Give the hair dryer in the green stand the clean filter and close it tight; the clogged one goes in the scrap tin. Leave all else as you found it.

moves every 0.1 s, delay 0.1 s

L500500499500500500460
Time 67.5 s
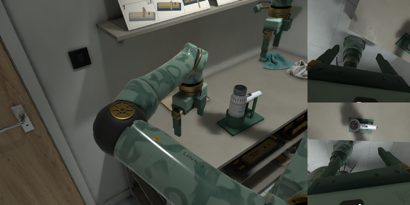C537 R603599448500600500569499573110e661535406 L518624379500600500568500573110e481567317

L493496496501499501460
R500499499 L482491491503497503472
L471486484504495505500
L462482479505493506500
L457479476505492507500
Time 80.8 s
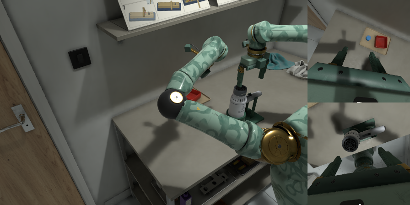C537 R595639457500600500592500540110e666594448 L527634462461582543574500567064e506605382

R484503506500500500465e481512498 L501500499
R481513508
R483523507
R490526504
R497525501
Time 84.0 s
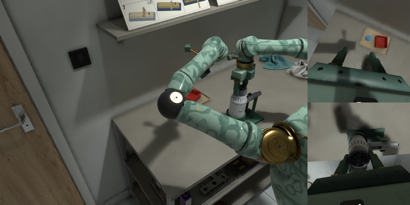C537 R587654461500600500571500571056e658608452 L527634462461582543574500567064e506605382

R500498499499446499500
R500498499499445499500
R501499499500445499500
R501499499500445499500
R501499499500445499500e496507500
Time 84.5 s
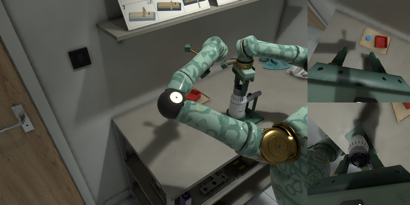C537 R587654461500600500476500597056e656618454 L527634462461582543574500567064e506605382

R500498500500446499500e498499499
R500498499500446499500e499497499
R501498499500445499500e500498500
R501498499500445499500e500498500
R501498500500446499500e498497499
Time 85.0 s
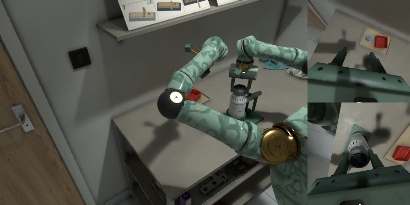C537 R587654461499600500405500530056e655620455 L527634462461582543574500567064e506605382

R501498500500445498500e498498498
R501498499500445498500e498499498
R501499499500445499500e500499500
R501499500500445499500e500498500
R501498500500445499500e498497499
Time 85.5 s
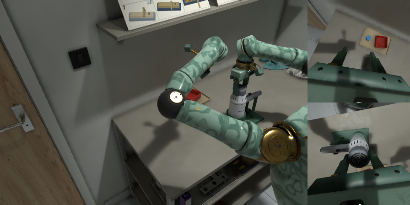C537 R587653460499600499425499434056e655620454 L527634462461582543574500567064e506605382

R501498500501445499500e498497499
R501499500501447499500e500498500
R501499500501457499500
R500499501501469499514
R500499500501483499500
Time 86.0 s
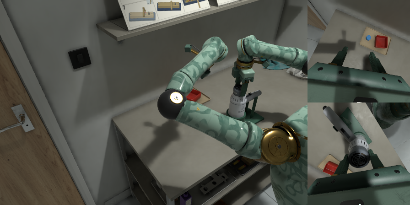C537 R587653460500600499511499401056e655621455 L527634462461582543574500567064e506606383

R500499500501494500500
hold
R500500499500503500500
R501499499500513500500
R501499499501526500500
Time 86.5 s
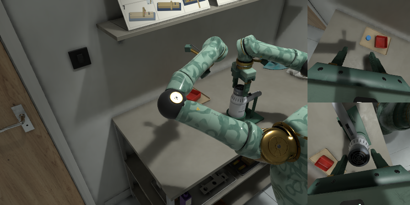C537 R587653461500600499525499403070e654622454 L527634462461582543574500567064e506605383

R501499500501538500500
R500500500501546501500
R500499499501550501500
R501499499501551501500
R501499500500551501500
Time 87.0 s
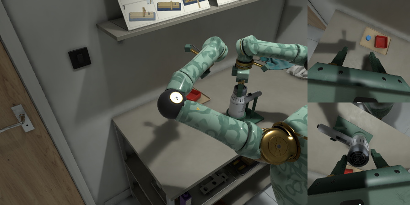C537 R587653461500600500455500411070e656614454 L527634462461582543574500567064e506605382

R501499500500550501500
R501499500501550501500
R500499499501551501500
R500499499501551501500
R500499500501551500500e500494496
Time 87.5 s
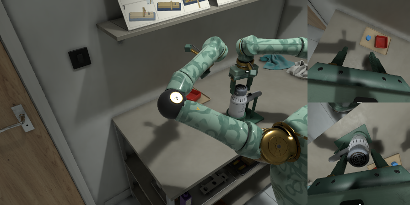C537 R587653461500600500401500485070e658605451 L527634462461582543574500567064e506605382

R501499499500550500500e499501500
R501500500500550501500e500499500
R500500500501551501500e501500500
R500499499501551501500e500501501
R500499499501551500500e500500499
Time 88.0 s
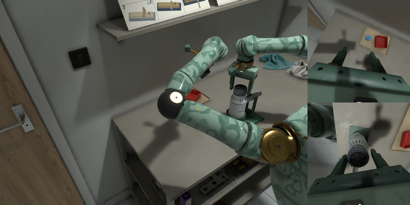C537 R587653461500600500431500572070e658603450 L527634462461582543574500567064e506605383

R501499499501551501500e500499500
R500500499500550501500e500500500
R500499500500550501500e501498499
R501499499501551500500e498501500
R501499499501549500500e500501500
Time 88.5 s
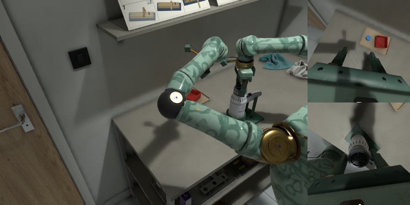C537 R587653461500600499519501598070e658603450 L527634462461582543574500567064e506605382

R500500500501540501500
R500500500500529501500e500501501
R501499499500516500500
hold
hold
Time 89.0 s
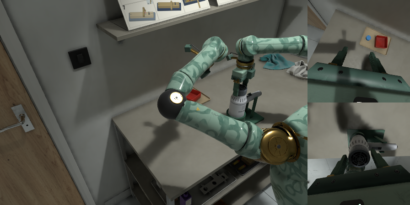C537 R587653461500600500574500567070e658603450 L527634462461582543574500567064e506606383

R500500499500500500460
R500500499500500500460
R500500499500499500460
R500500500500499500490
R500500500500498500490
